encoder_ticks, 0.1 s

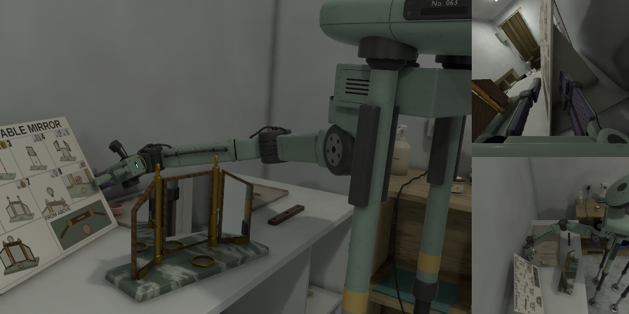R joints 24 81 -97 70 -7 66 -69, 731 349 108, -40 91 -8, 81 31 -49, 34. Torso joints 615. Base. Camera -332 839 428, 73 -65 -21, -66 -75 5
2321,2967,944,2849,1969,2796,1260,34,615,0,0,2048

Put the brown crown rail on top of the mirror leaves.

2314,2975,933,2862,1984,2776,1253,0,615,0,0,2048
